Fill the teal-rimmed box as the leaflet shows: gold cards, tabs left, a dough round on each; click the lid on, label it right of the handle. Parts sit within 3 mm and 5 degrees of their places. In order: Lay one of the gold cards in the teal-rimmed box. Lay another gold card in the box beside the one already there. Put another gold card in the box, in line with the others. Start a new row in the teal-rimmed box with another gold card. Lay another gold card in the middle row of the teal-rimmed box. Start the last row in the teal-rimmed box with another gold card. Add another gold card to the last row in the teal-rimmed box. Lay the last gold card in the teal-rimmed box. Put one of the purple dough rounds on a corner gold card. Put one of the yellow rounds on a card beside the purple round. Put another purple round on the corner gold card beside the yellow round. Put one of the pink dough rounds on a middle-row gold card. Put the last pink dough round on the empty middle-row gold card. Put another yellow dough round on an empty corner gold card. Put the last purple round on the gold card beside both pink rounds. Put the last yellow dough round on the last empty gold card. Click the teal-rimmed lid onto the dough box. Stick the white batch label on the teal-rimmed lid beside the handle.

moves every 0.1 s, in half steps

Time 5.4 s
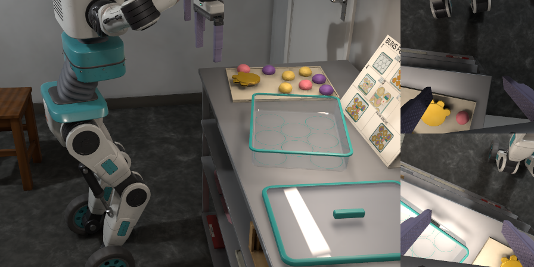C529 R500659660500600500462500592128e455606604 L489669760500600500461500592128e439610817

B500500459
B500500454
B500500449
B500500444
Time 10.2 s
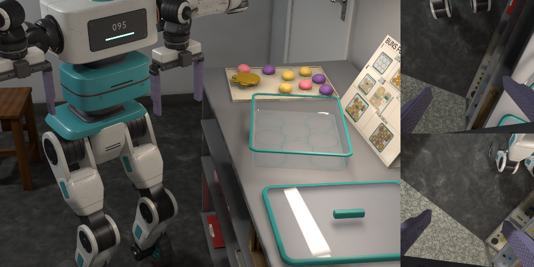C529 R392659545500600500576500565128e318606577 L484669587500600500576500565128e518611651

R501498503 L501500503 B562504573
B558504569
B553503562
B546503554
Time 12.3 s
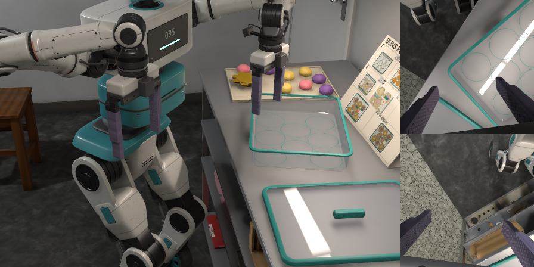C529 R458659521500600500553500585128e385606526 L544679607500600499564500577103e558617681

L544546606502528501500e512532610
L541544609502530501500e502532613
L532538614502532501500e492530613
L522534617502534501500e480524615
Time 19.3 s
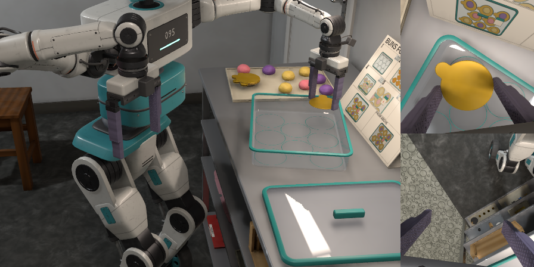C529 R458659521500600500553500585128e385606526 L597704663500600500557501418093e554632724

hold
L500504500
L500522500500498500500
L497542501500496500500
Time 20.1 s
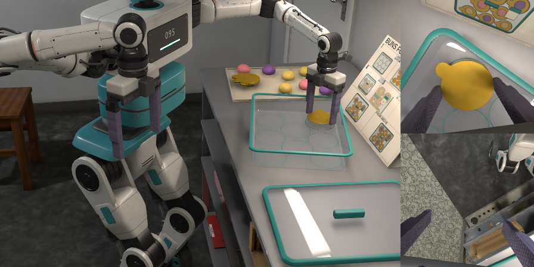C529 R458659521500600500553500585128e385606526 L597718663500600500560500420093e554637723

L497524501
L500516500500498500500
L500510500
hold
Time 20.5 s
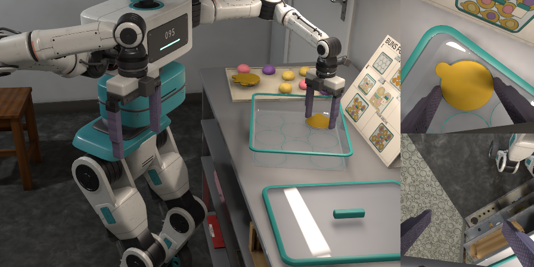C529 R458659521500600500553500585128e385606526 L596722663500600500562500421093e554638723

L500502500
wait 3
L500500500500500500504
hold
L500486500
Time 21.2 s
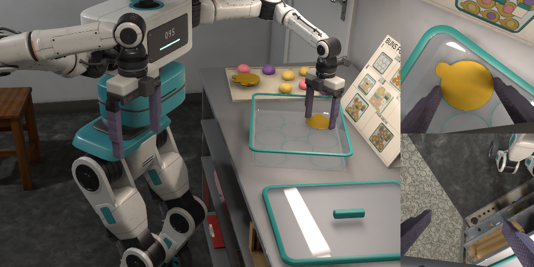C529 R458659521500600500553500585128e385606526 L597722663500600500562500421097e554638723

L500460500e502480501
L497428503500498500500e498468510
L491400512500492500500
L475402535500482500500
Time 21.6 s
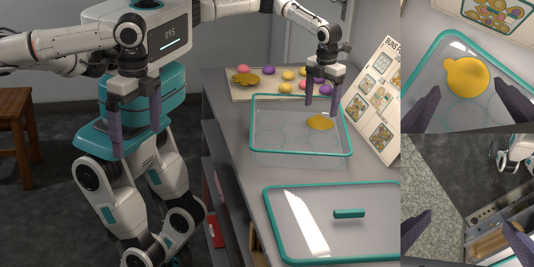C529 R458659521500600500553500585128e385606526 L596711663500600500563500422097e553633726

L450430571502470501500
L433460598501460503500
L425482608499452502500
L422496609499448502500
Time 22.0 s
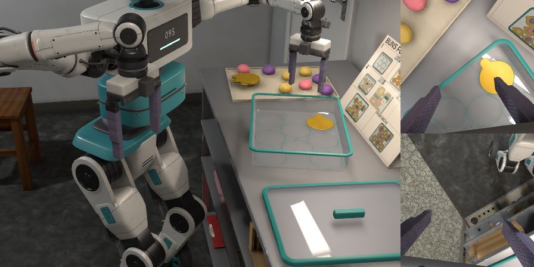C529 R458659521500600500553500585128e385606526 L583697683501600499583499444097e540632745

L422500609501444503500
L423502612501442503500
L423502612501442503500e382524565
L421502611501442503500e373530555
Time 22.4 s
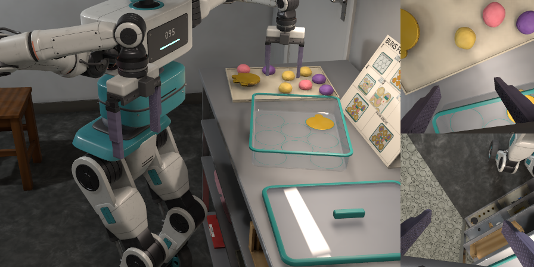C529 R458659521500600500553500585128e385606526 L566696707501600499599499484097e515636763

L421504611500442504500e372528540
L422510609500446504500e366520528
L425516608501452503500e367520514
L434526596502462501500e383516501
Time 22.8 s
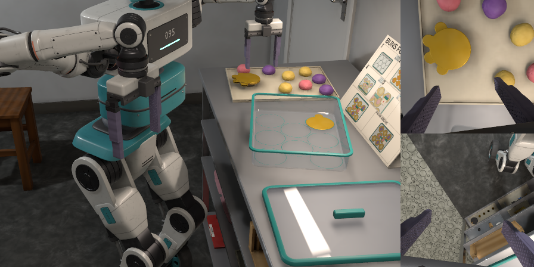C529 R458659521500600500553500585128e385606526 L550698731500600499597500524097e486642769

L446540575502472501500e408512493
L465546551501480503500
L483542528501490503500
L493528512
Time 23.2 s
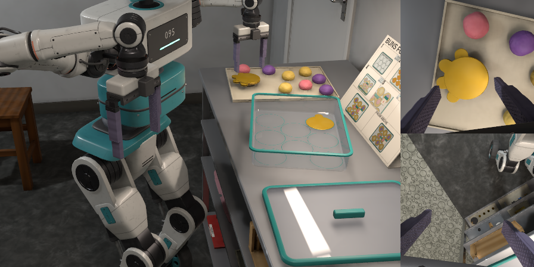C529 R458659521500600500553500585128e385606526 L541707742500600499592501539097e471643768

L497512503
hold
hold
hold
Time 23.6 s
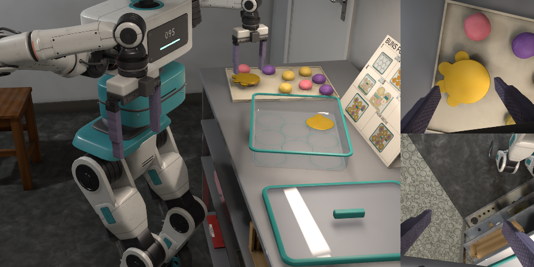C529 R458659521500600500553500585128e385606526 L541709743499600500592501539097e471643768

L500508500500500500506
L500516500
L500522500
L499526502e494508500
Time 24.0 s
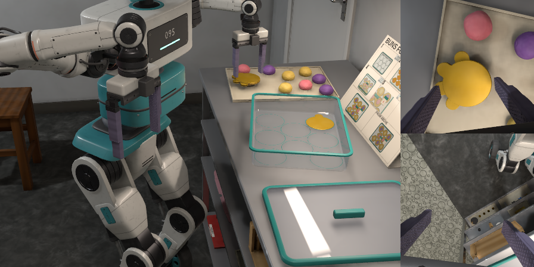C529 R458659521500600500553500585128e385606526 L541713743499600500592501539097e471643768

L499524502e496510499
L500516500
L503510499
hold
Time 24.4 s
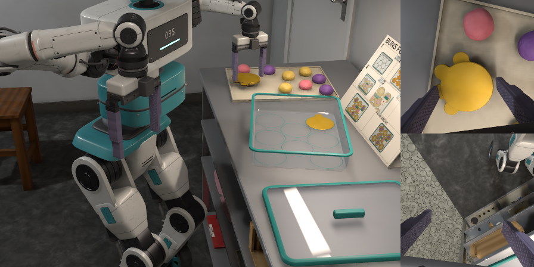C529 R458659521500600500553500585128e385606526 L541716743499600500592501539103e471644768

L500502500
hold
hold
hold
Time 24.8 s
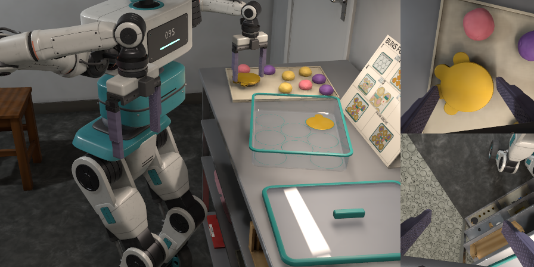C529 R458659521500600500553500585128e385606526 L541716743499600500592501539103e471644768

hold
hold
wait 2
L500500500501500498488
hold
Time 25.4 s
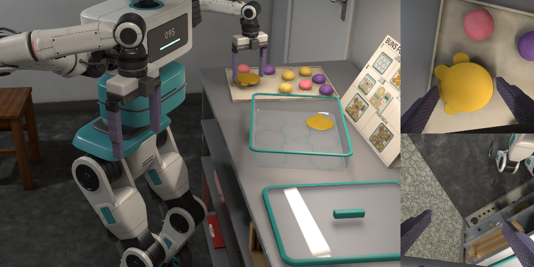C529 R458659521500600500553500585128e385606526 L541716743500600500592500539103e470644768

L500500500500500500500
hold
hold
L500500500500500500497
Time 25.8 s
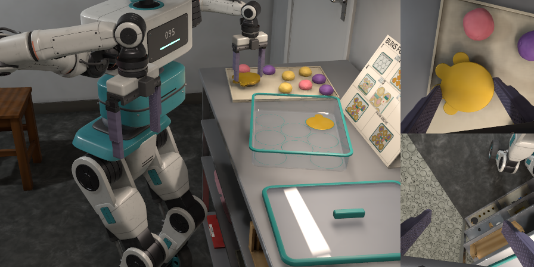C529 R458659521500600500553500585128e385606526 L541716743500600500592500539093e470644768

hold
L500484500
L500460500500502500500
L509438482500510500500e516494504
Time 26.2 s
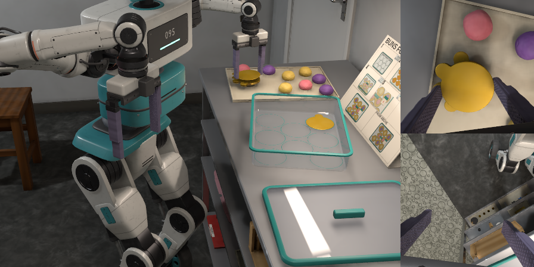C529 R458659521500600500553500585128e385606526 L541713743500600500592500539093e470643768

L524422451500518500500e551494507
L538432420500528500500e585492508
L550458397500534500500e615484503
L557480385500538500500e635482491
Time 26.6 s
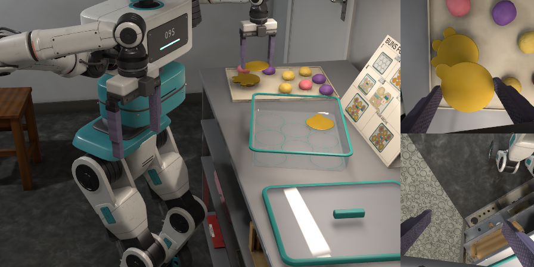C529 R458659521500600500553500585128e385606526 L549698727500600500598500520093e487641769

L558494381499542502500
L558498381500546500500
L558500381500548500500
L558500381498548499500
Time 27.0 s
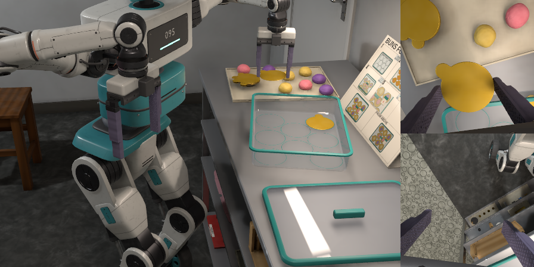C529 R458659521500600500553500585128e385606526 L561697701499600501599501486093e518635761

L558502381498548499500
L558500381498550499500
L558500381498550499500
L560500382498546499500e584482398
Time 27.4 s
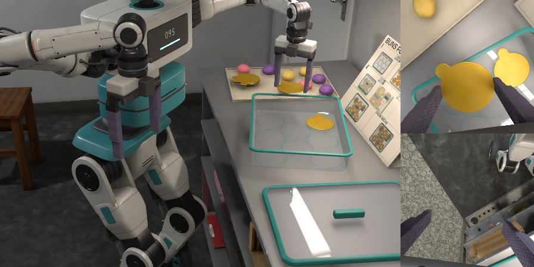C529 R458659521500600500553500585128e385606526 L574697675499600501587502450093e543632742

L560500382497544497500e569478396
L560502382497540497500
L559506384499536497500
L554512397499530497500
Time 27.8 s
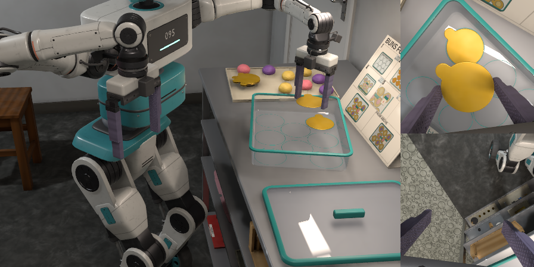C529 R458659521500600500553500585128e385606526 L586698649499600501568502426093e557629717

L547520413499522497500
L535526439497514497500
L522528466
L512522485499502497500
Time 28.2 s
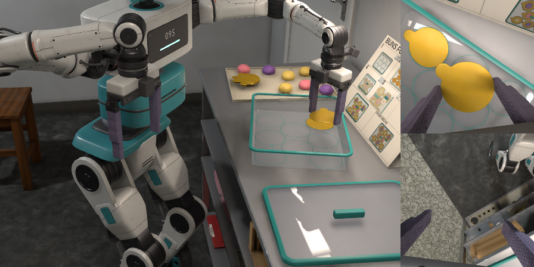C529 R458659521500600500553500585128e385606526 L593703634499600501559501419093e560631701

hold
hold
hold
hold
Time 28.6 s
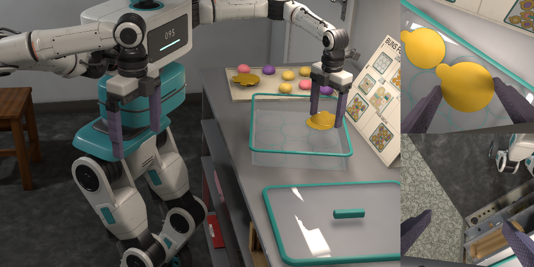C529 R458659521500600500553500585128e385606526 L594704634500600501558501419093e560632700

L502504501
L502520501500498500500
L500540500500494500500
L500554500500492500500e501516498
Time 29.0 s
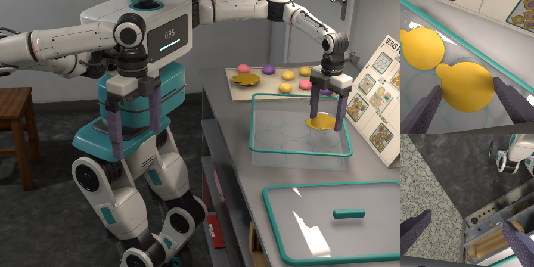C529 R458659521500600500553500585128e385606526 L594709634500600501560501420093e560634700

L500558500497494501500
L500550500497494501500
L499538502500494500500
L500524500500496500500
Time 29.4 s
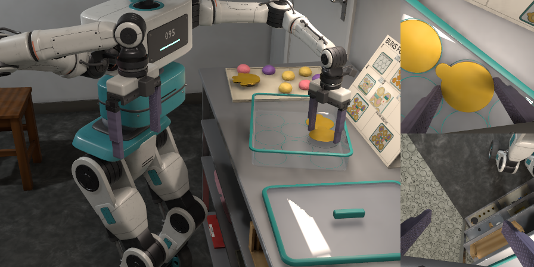C529 R458659521500600500553500585128e385606526 L594720634499600500564500423093e560638699

L500514500
L500510500
hold
L500502500
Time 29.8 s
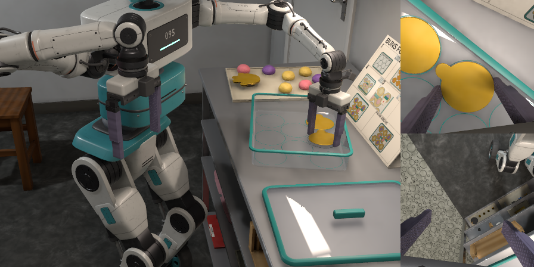C529 R458659521500600500553500585128e385606526 L594722634499600500564500423093e560639699

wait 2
L500500500500500500504
hold
L500488500
L500464500
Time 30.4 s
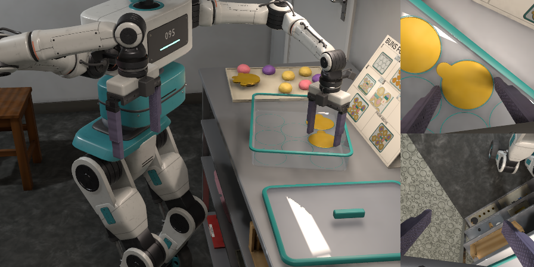C529 R458659521500600500553500585128e385606526 L594721634499600500564500423097e560639699

L500432504500496500500
L496402509500492500500e498452516
L482402534500482500500
L465426572500466500500
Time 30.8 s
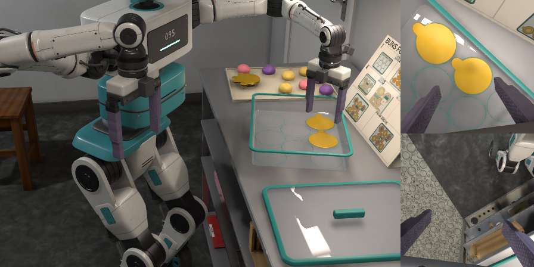C529 R458659521500600500553500585128e385607526 L591701639500600499572499431097e560630705

L451456601501454503500
L446480614501446503500
L443496617501440503500
L443500617501436503500
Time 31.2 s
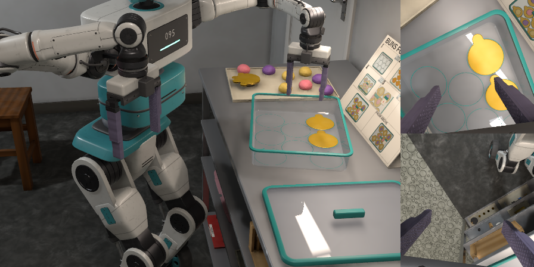C529 R458659521500600500553500585128e385607526 L581697661500600499592499461097e551630730

L443502617501432503500e426510606
L443502617501428503500e415512600
L442502619501426503500
L442502619501426503500
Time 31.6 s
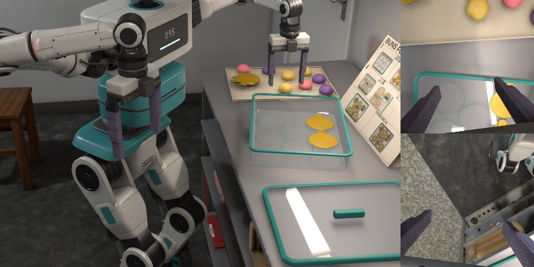C529 R458659521500600500553500585128e385606526 L567697690501600499598499520097e532633753

L443502617501426503500
L440504618500428504500e378528559
L442504619501432503500e371532548
L443504617501434503500e373528531
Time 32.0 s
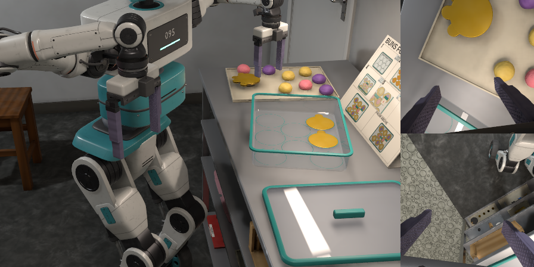C529 R458659521500600500553500585128e385606526 L555697715500600498574501567097e504639767

L443508615501440503500e372522520
L446516614501446503500e379514508
L451528601503456503500e397510500
L462540580504466501500e423512493
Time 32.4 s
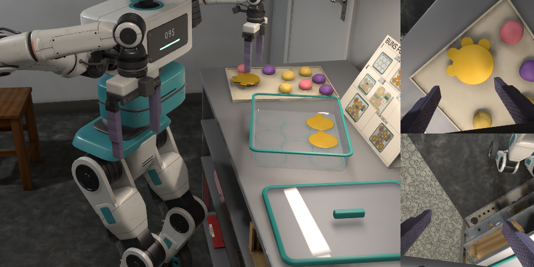C529 R458659521500600500553500585128e385606526 L544702738500600498544502590097e478643769

L475546552502478501500
L488542525500490500500
L494528509502496501500
L499512504
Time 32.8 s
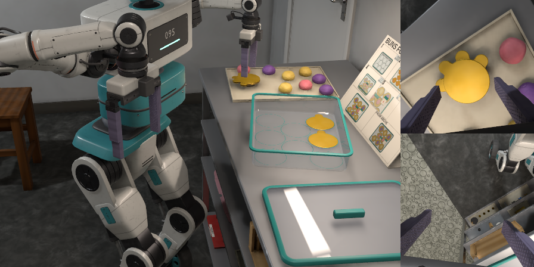C529 R458659521500600500553500585128e385606526 L541709743499600499537501593097e470644768

hold
hold
hold
L499518497501506498506
L499534497501510498500
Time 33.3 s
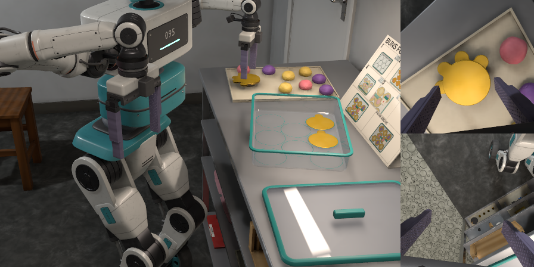C529 R458659521500600500553500585128e385606526 L541712743500600499540500592097e470644768

L499530497
L500518500
L500510500
L500506500e498506499
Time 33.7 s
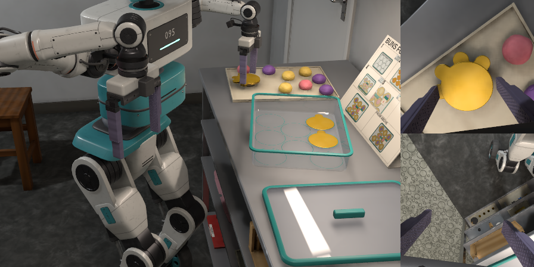C529 R458659521500600500553500585128e385606526 L541716743500600500541500591103e470644768

Le498506499
L500500500
hold
hold
L500500500500500500488
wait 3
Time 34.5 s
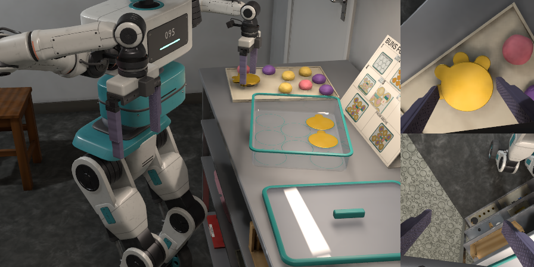C529 R458659521500600500553500585128e385606526 L541716743500600500541500591103e470645768

hold
hold
L500486500
L500462500500502500497
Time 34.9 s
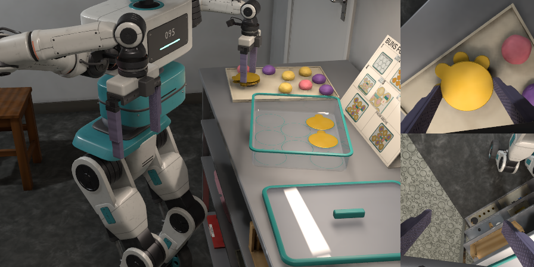C529 R458659521500600500553500585128e385606526 L541714743500600499541500591093e470645768

L505440483500510500497e512498503
L516422455500522500500e543496506
L528428425500532500500e574486510
L536454398499540502500e603486507
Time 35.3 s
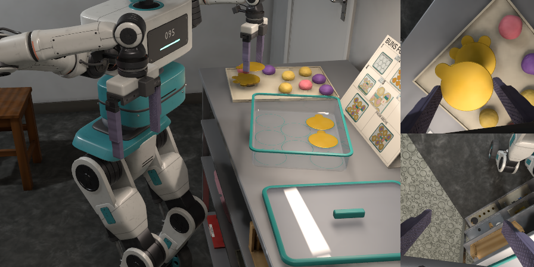C529 R458659521500600500553500585128e385606526 L545699731501600500557500582093e478643769

L542478383499544502500e626486496
L544492380500550500500
L543500377500554500500
L543500377500556500500
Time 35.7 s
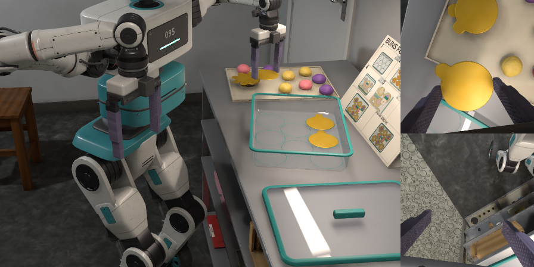C529 R458659521500600500553500585128e385606526 L554697704500600500584500554093e507638766

L544500378498560499500
L544500378498562499500
L544500378498562499500
L545500376498564499500
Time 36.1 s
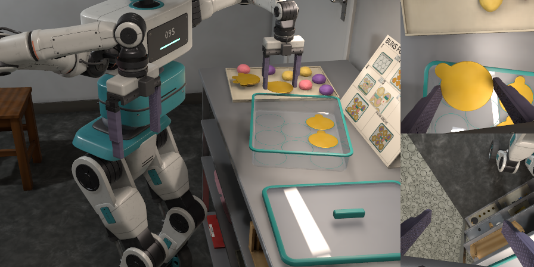C529 R458659521500600500553500585128e385606526 L564697677499600501600501510093e535632750

L545500376498564499500e589478400
L546500378498562499500
L546498378498560499500
L547498377498560499500
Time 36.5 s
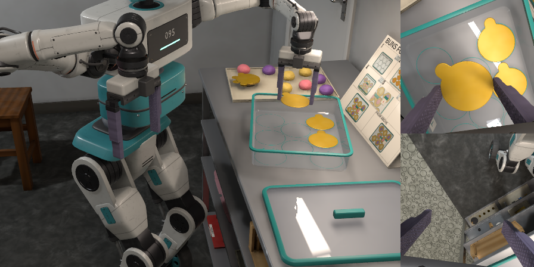C529 R458659521500600500553500585128e385606526 L573697650499600501593502463093e553628725

L546500378497556497500
L546500378497552497500
L548502379499548497500e520496374
L547506381499544497500e508500376
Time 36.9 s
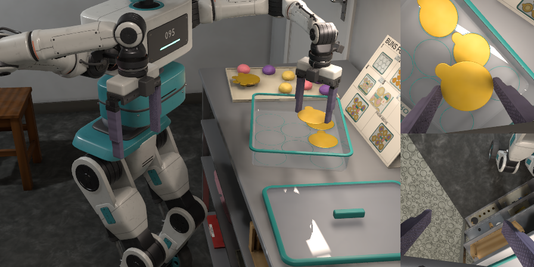C529 R458659521500600500553500585128e385606526 L583697623499600501572502430093e560628698

L543512392497536497500e499506383
L536518411496528499500
L528524436499518497500
L520528461499508497500
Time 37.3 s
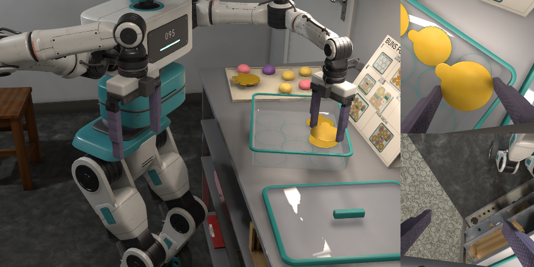C529 R458659521500600500553500585128e385606526 L588701607499600501558502419093e559630674

L514524482
hold
L504502501499500497500
hold
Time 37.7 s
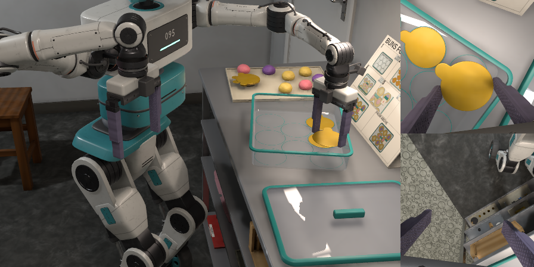C529 R458659521500600500553500585128e385607526 L590704604500600501557501418093e558632672

hold
L502520501
L502544501498498499500
L502558501500496500500
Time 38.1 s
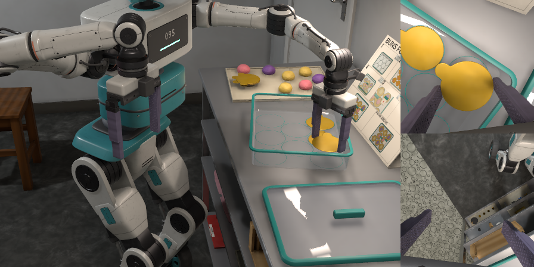C529 R458659521500600500553500585128e385607526 L590710604500600500558500419093e558635672

L502558501499494502500
L501550498
L501536498498496499500
L502524501
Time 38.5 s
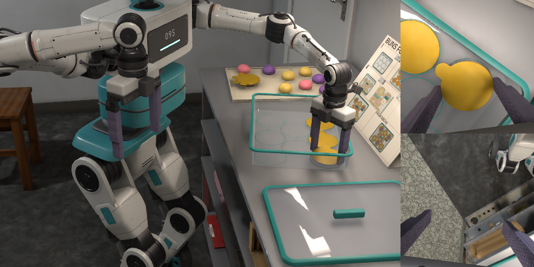C529 R458659521500600500553500585128e385607526 L590720604500600500561500421093e558641671

L502516501
L500510500
L500506500
Le500494496
